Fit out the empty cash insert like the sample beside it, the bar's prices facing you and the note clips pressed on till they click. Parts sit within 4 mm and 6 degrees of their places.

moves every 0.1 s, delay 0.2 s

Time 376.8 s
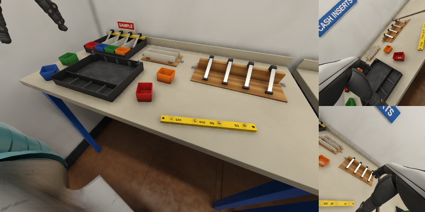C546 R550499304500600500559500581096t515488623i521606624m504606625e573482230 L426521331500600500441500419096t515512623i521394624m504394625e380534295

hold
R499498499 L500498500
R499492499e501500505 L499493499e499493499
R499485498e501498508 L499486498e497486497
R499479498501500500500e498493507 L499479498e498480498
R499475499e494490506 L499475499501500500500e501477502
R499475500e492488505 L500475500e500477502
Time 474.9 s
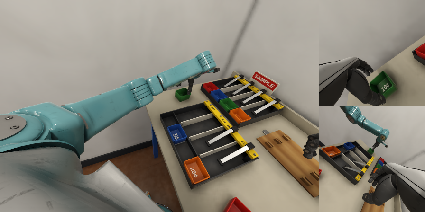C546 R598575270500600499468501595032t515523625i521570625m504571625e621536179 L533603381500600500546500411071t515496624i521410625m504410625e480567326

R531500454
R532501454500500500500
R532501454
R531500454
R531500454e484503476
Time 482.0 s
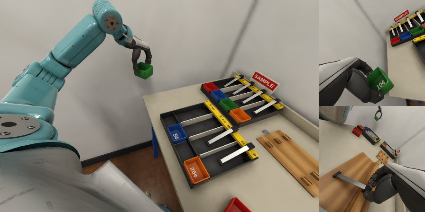C546 R655601184500600500468500595023t515529625i521567625m504566625e601541140 L481567374500600500441500419054t516488624i521420625m504419625e409554326

R500501500500501500500t501500500i500496500m500499500
Ri500498500
R500501500500500500500t500506498m501498499
Rt500510498i500497499m501496499
Rt501513496i500495498m500496498
Rt501512497
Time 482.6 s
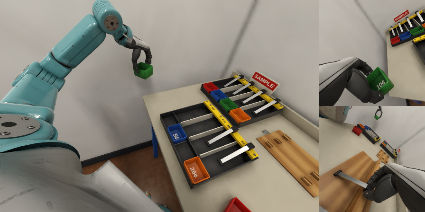C546 R655603184500600500468500595017t515531624i521563625m504563625e601542140 L481567374500600500441500419054t516488624i521420625m504419625e409554326

Ri499494498m500495498
R500499500
R500493500
R499485502
R494473510
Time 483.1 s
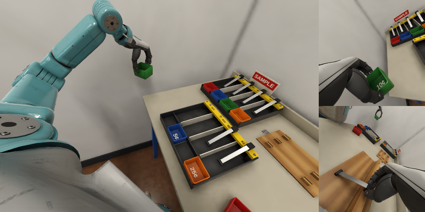C546 R655602184500600500468500595016t515532624i521563625m504563625e601542140 L481567374500600500441500419054t516488624i521420625m504419625e409554326

R489463520
R483461529
R479465536
R476473542
R474482546
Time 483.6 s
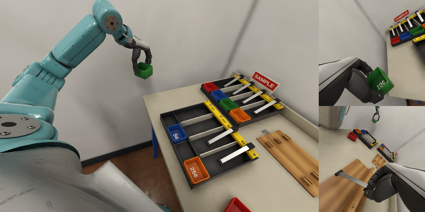C546 R650586194500600500468500595016t515532624i520563625m504562625e600540138 L481567374500600500441500419054t516488624i521420625m504419625e409554326

R473491548
R472497549
R472500549
R472500549
R472500549
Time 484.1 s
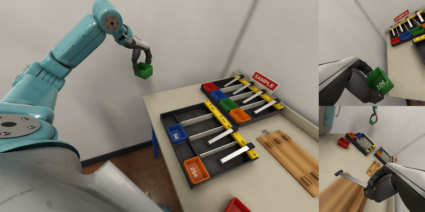C546 R636579219500600499468501595016t515532624i520563625m504562625e603539141 L481567374500600500441500419054t516488624i521420625m504419625e409554326

R472500549
R472500549
R472499549
R472500549e518497536
R472500548e516495538
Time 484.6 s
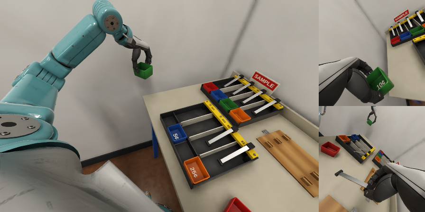C546 R621579246500600499468501595016t515532624i520563625m504562625e612538154 L481567374500600500441500419054t516488624i521420625m504419625e409554326

R472499548t500511497i500494498m500496499e514494541
R472500549e512494546
R472500549
R472500549
R472499549
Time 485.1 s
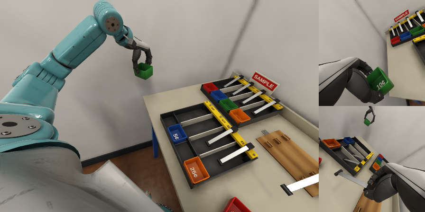C546 R606580273500600499468501595016t515532624i521563625m504563625e621537177 L481568374500600500441500419054t516488624i521420625m504419625e409554326

R472499549e498495553
R472500549e494493552
R472500549e490495551
R472499548e486497550
R472500548e482498550
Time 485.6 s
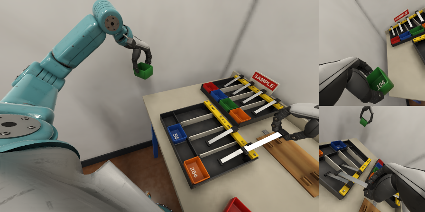C546 R591579299500600499468501595016t515533624i521563625m504563626e621534205 L481567374500600500441500419054t516488624i521420625m504419625e409554326

R473500549e478497548
R473500549 Lt499489499i500507500
R472500549
R472503548
R474511547
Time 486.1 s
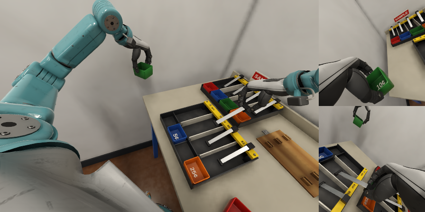C546 R576579325500600499468501595016t515533624i521563625m504563626e610532233 L481567374500600500441500419054t515488624i521419625m504419626e409554326

R476521544
R480531537
R485536528
R492530516
R498520506e491509505
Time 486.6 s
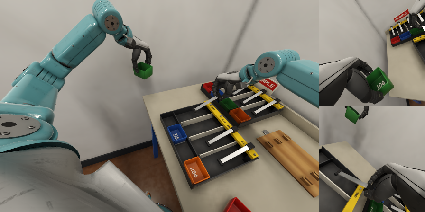C546 R563589348500600499468501595016t515533624i521563625m504563626e589539255 L481567374500600500441500419054t514488624i521420626m504419626e409554326

R501510501e499502501
R500503500501500500500
hold
hold
R501503500499498499500t500513496i500492498m500494498
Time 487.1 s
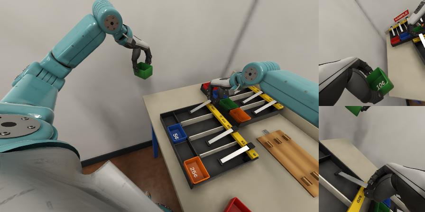C546 R561596351500600500468500595016t515533624i521563625m504563626e583543258 L481567374500600500441500419054t514488624i521420626m504419626e409554326

R500506500498497498500t501521493i500487496m501491497
R499508500497497499500t501525490i500484495m501490496
R499507500498498499500 Lt501489499m500505499
R500507500t502525490m500490496
R500507500
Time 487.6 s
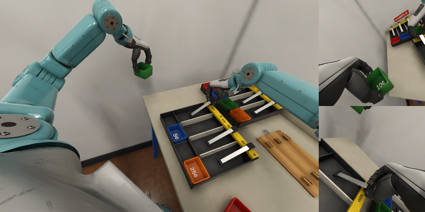C546 R561599351502600497465503593014t514533624i522562625m504562626e581544259 L481567374500600500441500419054t514488624i521420626m504419626e409554326

R500506500
R500504500
R500502500
hold
hold
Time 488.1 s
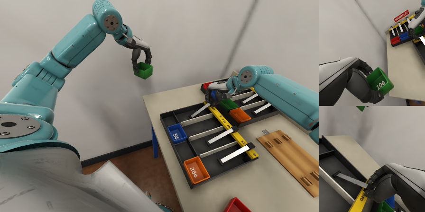C546 R561601351502600497464503593014t514533624i522562625m504562626e580546260 L481567374500600500441500419054t515488624i521420626m504419625e409554326

R500501500500503500500
R500501500500505500500t504525490
R500504500500504500500
R500508500
R500513500
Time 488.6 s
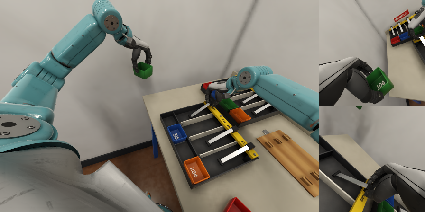C546 R561602351502600498468503595014t514533624i522562625m504562626e581546259 L481567374500600500441500419054t515488624i521420626m504419625e409554326

R500518500 L500500501
R500519500
hold
hold
R501514499
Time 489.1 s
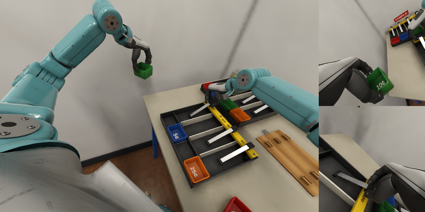C546 R561603352502600499469502595014t514531624i522560624m504560624e580547260 L481567374500600500441500419054t515488624i521420626m504419625e410554326

R501506499
R500499499
R500495499
R500492499 Lt502489499i500507499
R500492500
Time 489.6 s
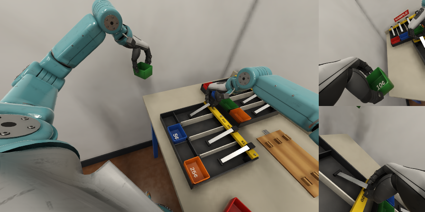C546 R561602351502600497469503595014t515531624i522560625m504561625e580546259 L481567374500600500441500419054t515488624i521420626m504419625e409554326

hold
hold
hold
R500502500t501514496i499493498m500496499
R500503500t499500500i500499500m500499500
R500504499t500499500i500501500m500501500
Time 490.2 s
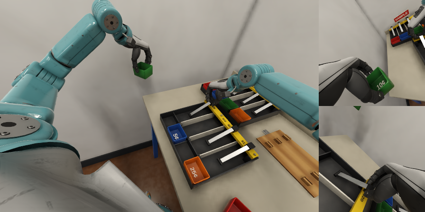C546 R561600351502600498469503595015t515531624i522561625m504561625e581545259 L481567374500600500441500419054t516488624i521420625m504419625e409554326

R500503499t500499500i500502500m500502500
Rt500499500i500502500m500502500
R500501500t500498500i500502500m500502500 Lt499489499
Rt500494500i500506500m500506500
Rt501495500
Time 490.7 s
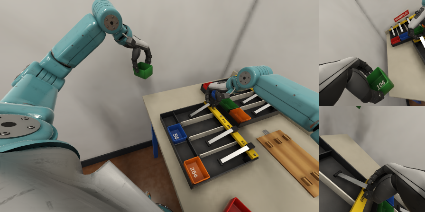C546 R561601351502600497469503595020t514529625i522563625m504563625e581546259 L481567374500600500441500419054t516488624i521420625m504419625e409554326

hold
Ri499501500
R500497500t500500499 L499501498500501500500
R500491500 L496503495500503500500
R504481497 L492509491500506500500e480490488
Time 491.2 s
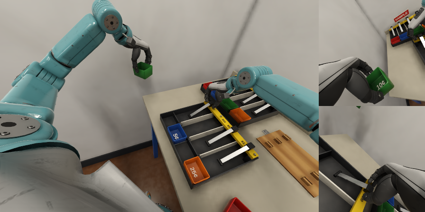C546 R561602351502600497469503595031t515524625i522569625m504569625e581546259 L481567374500600500441500419054t515488624i521420625m504419625e409554326

R510469491500499500500e516480493 L486518484500511500500
R518462483500498500500t500499500i500501500m501501500e526476485 L482527478500514500500
R525461476500497501500e532478480 L482534476500514500500
R531464472500496501500m500501500 L485537479500513500500
R535469470500496501500 L489536486500509500500
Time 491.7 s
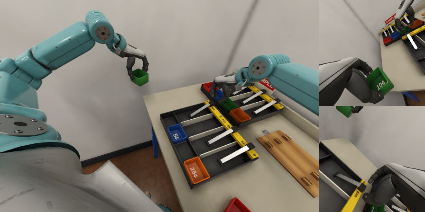C546 R565590347503600498468503595031t515524624i521569625m504570625e587539256 L475575367500600500430500429054t515488624i521420625m504419625e396545317

R537477467500496501500 L493530492500505499500
R538486465500496500500 L497521497
R540494463499495500500e528500465 L500512499
R541499462499495501500e525502465
R541500463500495501500e522504465 L500501500
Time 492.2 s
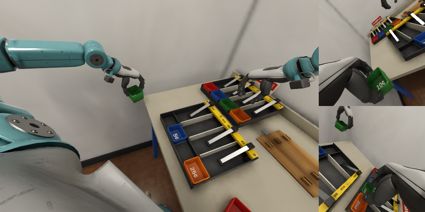C546 R584575330502600499461502592032t515523624i521570625m504571625e605533239 L470592360500600500420500440054t515488624i521420625m504419625e390529309

R541500463500495501500e519505464
R541501462500495500500
R541501463499496500500
R541500463499496501500
R541500463500495501500
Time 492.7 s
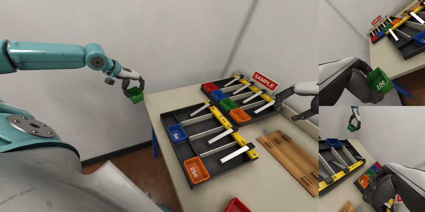C546 R606574310501600499452501588032t515523624i521570625m504571625e617535220 L470593360500600500420501440054t515488624i521420625m504419625e390529309

R541500463500495500500e506501474
R541500463500496500500e505499477
R540500463500496500500e504499481
R538500465500495500500
R533500470500496500500
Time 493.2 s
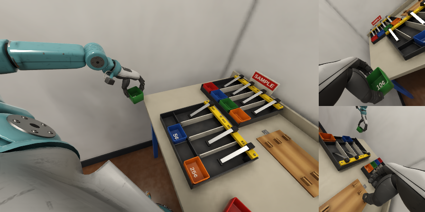C546 R627575290500600500445500584032t515523624i521570625m504571625e621537205 L470593360500600500420501440054t515488624i521420625m504419625e390529309

R523501479499497500500
R513500488
hold
R501500499500500500500
hold
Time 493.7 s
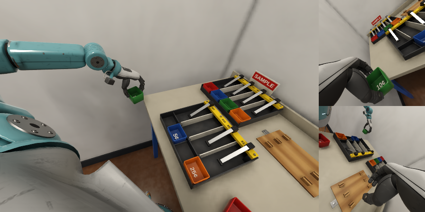C546 R642575276500600500440500580032t515523624i521570625m504571625e622538201 L470593360500600500420501440054t515488624i521420625m504419625e390529309

hold
B498498498
B493491492
B486481483
B478472474
R502500497 L502498498500500501500 B470464467
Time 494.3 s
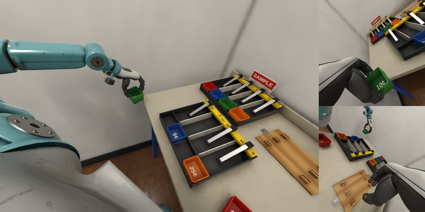C547 R642575276500600500440500580032t515523624i521570625m504571625e622538200 L470593360500600500420500440054t515488624i521420625m504419625e391529308

B465458461
B463455458
L500499499 B462453456
B462454457
B464457460
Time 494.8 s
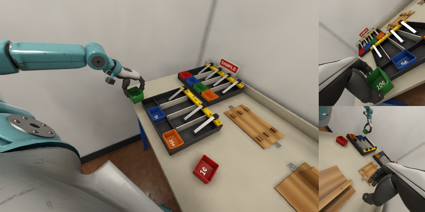C546 R642575276500600500440500580032t515523624i521570625m504571625e622538201 L470593361500600500420500440054t515488624i521420625m504419625e390530310

B469462465
B475469471
B482478479
B490488488
Lt501489499
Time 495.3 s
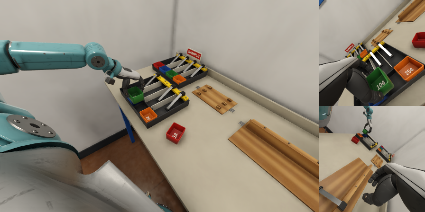C546 R642575276500600500440500580032t515523624i521570625m504571625e621538201 L470592361499600500420500440054t515488624i521420625m504419625e390530310

hold
hold
hold
hold
hold
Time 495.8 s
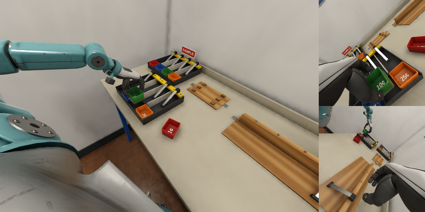C547 R642575276500600500440500580032t515523624i521570625m504571625e622538200 L470593360500600500420500440054t515488624i521420625m504419625e390530309

hold
L500508500500501499500
L500514500
L499511500501501499500
L500504500
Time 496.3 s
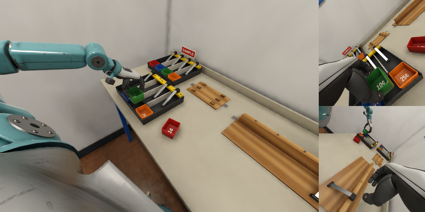C546 R642575276500600500440500580032t515523624i521570625m504571625e622538201 L470594361500600500420500440054t515488624i521420625m504419625e390530310

hold
hold
L500507500500500501500
L500513500
L500517500
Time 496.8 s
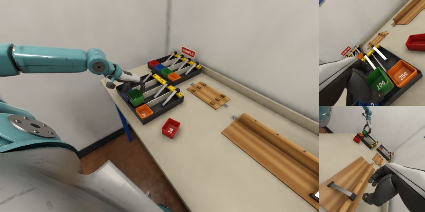C546 R642575276500600500440500580032t515523624i521570625m504571625e622538201 L470597361501600501419501441054t515488624i521420625m504419625e390530310

L500518500
L500519500
L500518500
L500514500
L500508500
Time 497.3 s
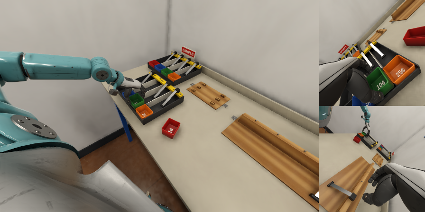C546 R642575276500600500440500580032t515523624i521570625m504571625e622538201 L470605361500600501419501441054t515488624i521420625m504419625e391535311

L500504500
hold
hold
L500502499t500491500i500505500m500502500
Lt500497500i500502500m500501500
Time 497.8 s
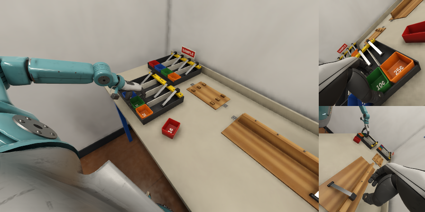C546 R642575276500600500440500580032t515523624i521570625m504571625e622538201 L470609361501600502419502441054t516489624i521420625m504420625e391537312

Lt500501500i500499500m500499500
L500501500t500501500i500498500
Lt500501500i500498500m500497501
Lt500502500i500497500m500497501
Lt500505500i500494500m500492501
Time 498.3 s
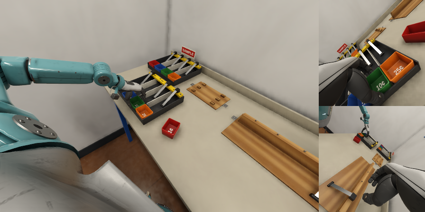C546 R642575276500600500440500580032t515523624i521570625m504571625e622538201 L470609361500600501419501441057t516491624i521419625m504420624e391537312

Li500494500m500490501
Lt500502500m500489501
Lm500497500
R500503500 L500496499m500501500
R500509500 L500490498
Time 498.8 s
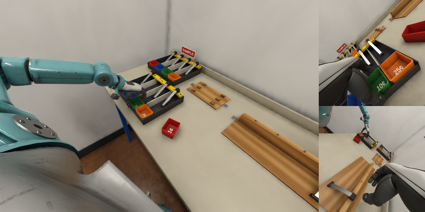C546 R642575276500600500440500580032t515523624i521570625m504571625e622538201 L470609361500600501419501441070t516496624i521412625m504409626e391537312

R500519499 L499478498
R499528499 L499467497
R499533499 L499458496
R499534499 L498453496
R500528499 L498454496
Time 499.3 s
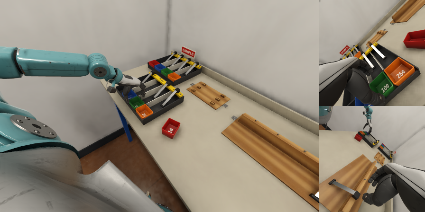C546 R642584276500600500440500580032t515523624i521570625m504571625e622541200 L470598360500600501419501441069t516495624i521412625m504411626e391531310

R500519499 L499458496
R500509500 L499467496
L499479497
L499489499
hold
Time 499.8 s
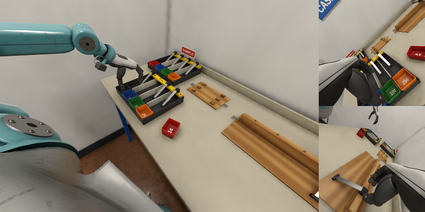C546 R642595275500600500440500580032t515523624i521570625m504571625e621547199 L469577357500600501419501441069t516495624i521412625m504411626e389521305

R500500500
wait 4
L500500501
hold
hold
R500504500
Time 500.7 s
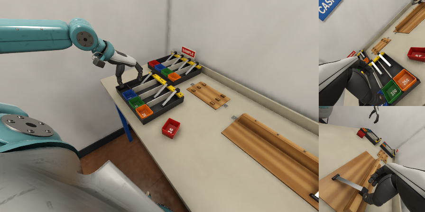C546 R642595275500600500440500580032t515523624i521570625m504571625e622547199 L469575358500600501419501441069t516495624i521412625m504411626e389520304

R500508501t500502500i500498500m500497500
R500514501t500504500i500496500m500495500
R500517500i500496500m500495500
R499515500t500503500i500496500m500495500
R499510500t500503500i500496500m500495500e500500499
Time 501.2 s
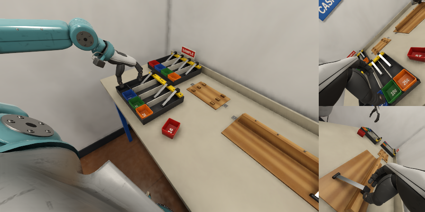C546 R642599275500600500440500580027t515526624i521567625m504567625e621548199 L469575358500600501419501441069t516495624i521412625m504411626e389520304

R500505500t500503500i500496500m500495500
Rt500503500i500495500m500494500
Rt500503500i500495500m500500499 L500500500
Rt500501500i500499500m500499499
Rt500504499i500498499m500497499
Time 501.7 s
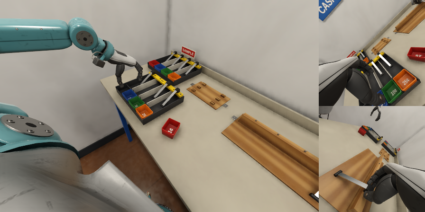C546 R642602275500600500440500580018t515529624i521562626m504561626e621549199 L469575357500600501419501441069t516495624i521412625m504411626e389520304

Rt500508498i500495498m500495499
Rt501509497i500494497
Rt501510498i500493498m501494498
hold
R500495500500501500500
R499487501i499493498
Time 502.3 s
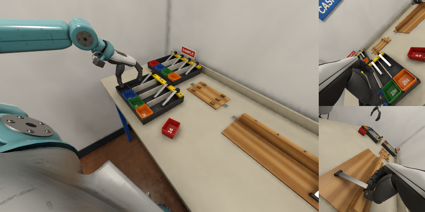C546 R642602275500600500440500580016t516531624i522562625m504561626e621549199 L469575358500600501419501441069t516495624i521412625m504411626e389520304

R497475508500502500500
R493466517500503500500
R488462528500505500500
R485464534500507500500
R483470540500508500500
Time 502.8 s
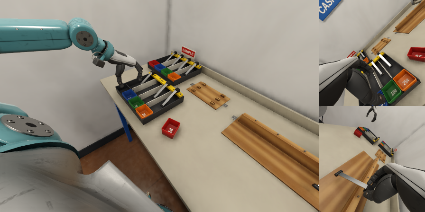C546 R640591280500600500443500582016t516530624i521561625m504560626e621545200 L469575358500600501419501441069t516495624i521412625m504411626e389520304

R483476543500508500500
R481485547500509500500e490488535
R480494548500510500500e487490534
R481498546501509500500
R483500542501508500500
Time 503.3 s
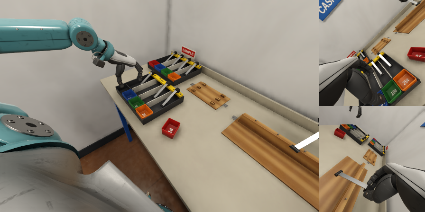C546 R631578303500600499457500590016t516530624i521561625m504560626e618539216 L469575358500600501419501441069t516495624i521412625m504411626e389520304

R487500532501506500500
R492500520500504499500
R496500509
hold
hold
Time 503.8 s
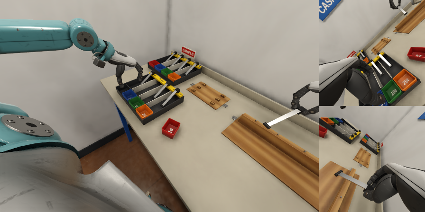C546 R624578320500600500467500594016t516530624i521561625m504560626e611537231 L469576358500600501419501441069t516495624i521412625m504411626e389520304

hold
B500503501
B501509504
B501519508
R499499501500500500500 B502529513
R498499501 B502538517
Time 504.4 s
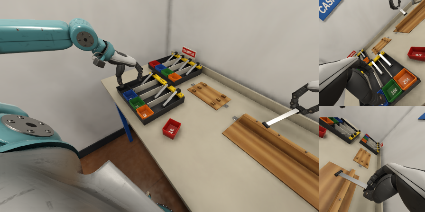C546 R624578320500600500467500595016t516530625i521561625m504560626e610537232 L469575358500600501419501441069t516495624i521412625m504411626e388520305

B502545520
B502552523
Rt500511497m500496499 B503557526
L499501501 B503561527
B503564528
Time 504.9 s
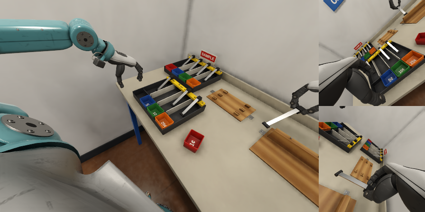C546 R624578320500600500467500595016t516530625i521561625m504560626e610537232 L469575358500600501419501441069t516495624i521412625m504411626e388520305

B503566529
B502566530
B502564529
B502561527
B503556525
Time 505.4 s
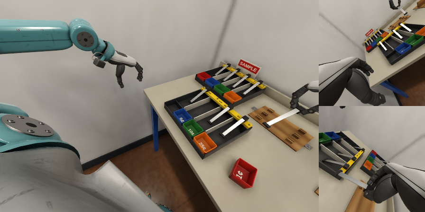C546 R624578320500600500467500595016t516530624i521561625m504561626e611537232 L469576358500600501419501441069t516495624i521412625m504411626e389520304

B503550523
B502544520
B501536516
B501527512
B501518508
